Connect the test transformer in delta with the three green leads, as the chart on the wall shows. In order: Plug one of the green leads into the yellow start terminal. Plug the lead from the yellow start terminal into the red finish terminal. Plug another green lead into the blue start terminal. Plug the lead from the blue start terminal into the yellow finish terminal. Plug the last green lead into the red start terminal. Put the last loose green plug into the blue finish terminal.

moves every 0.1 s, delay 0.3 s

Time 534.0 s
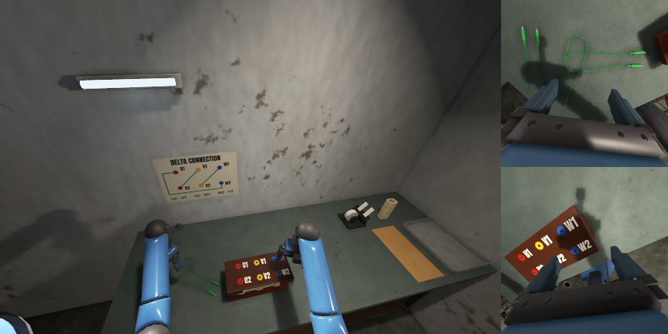C534 R545687351484598507595518474094e556653272 L412698354497600503575504434094e437655278

R549484525492524516500 L485506495495536502500
R547484523491523515500 L485507495495535502500
R544485521490521514500 L485506494495535502488
R535488517491517512500 L485506494494536501500
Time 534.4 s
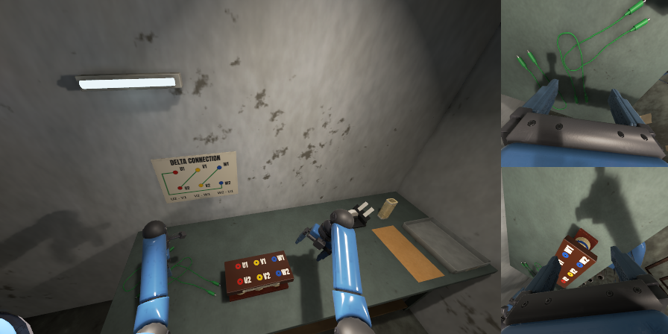C534 R569680363459591509566536434094e570645284 L405701351493600498523499403086e436655278

R524492512492513510500 L484507494493536501497
R512496506495508506500 L484507494493535501500
R503498502498504502500 L484508494493535500496
L483508494493535499500
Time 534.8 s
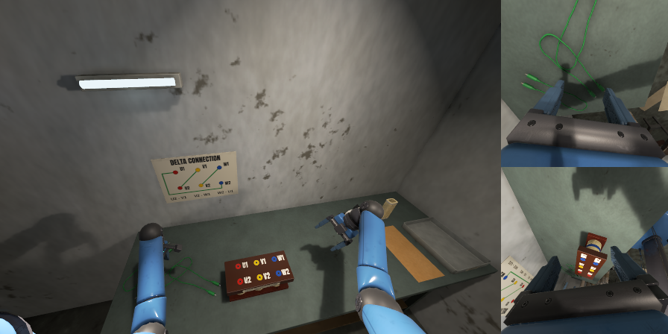C534 R583675371445583509540536416094e582633294 L399703349489599494476492403071e434654279

R499499500 L483508494492535499496
R500500500500500500500 L484509494492536499500
L484509494492536499497
L484509494491535499500
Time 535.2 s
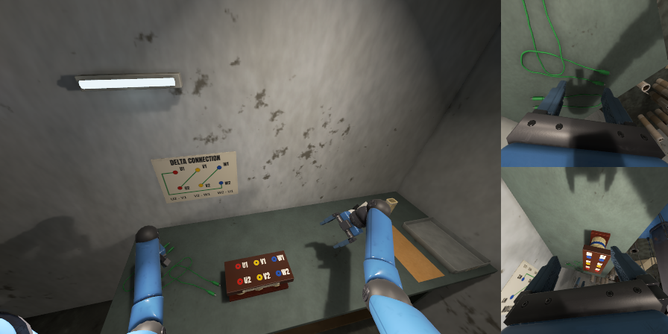C534 R585675372443581509534534412094e584632295 L392707347486598490430483431063e432654279

L484510494490535498496
L484511494490535497500
L484512494490535497496
L484514495490535497500
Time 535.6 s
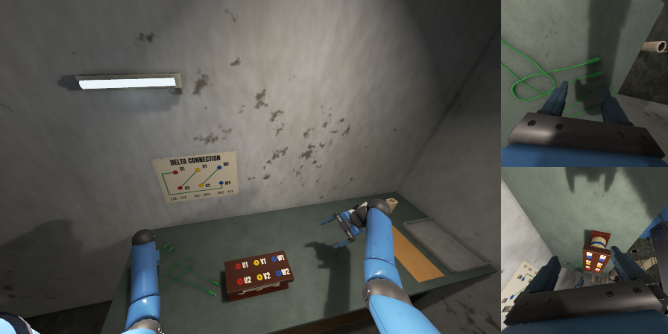C534 R585675372443581509534534412094e584632295 L384712344481597486403479487056e430653280

L484515494490535497496
L486516494489534496500
L488518496489531496500
L491517498492526497500
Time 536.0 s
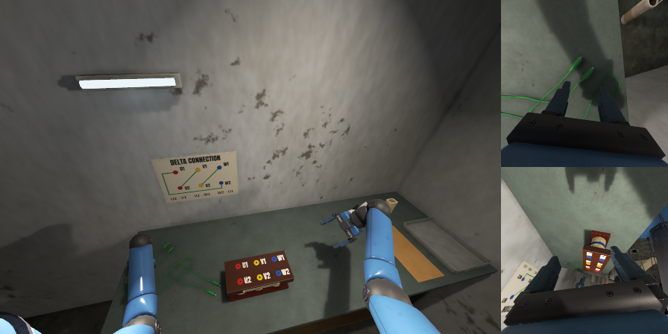C534 R586675372443581509534534412094e584632295 L377718341477596482410486542048e428652282

L495515498494519498500
L498510498496511499500
L499505499498506499500
L500502500
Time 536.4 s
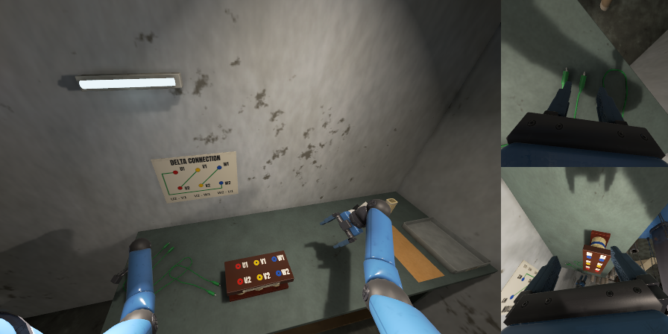C534 R586675372443581509534534412094e584632295 L373725340474594479431497573048e426650285

hold
hold
hold
L500505499500501500490
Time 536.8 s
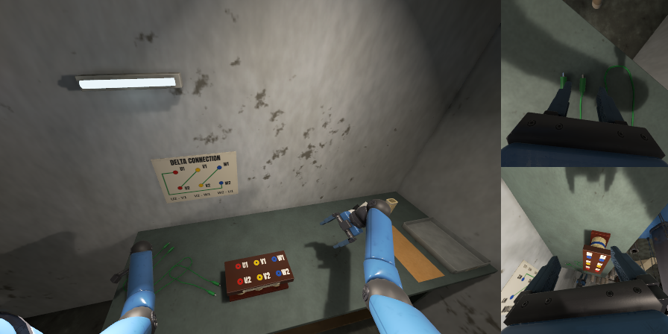C534 R585675372443581509534534412094e584632295 L373727340473594478437500578048e425650285

L500510498500503500500
L500515498500503500500
L500519498501503500500
L499520499501503500500
L500517499500502500493
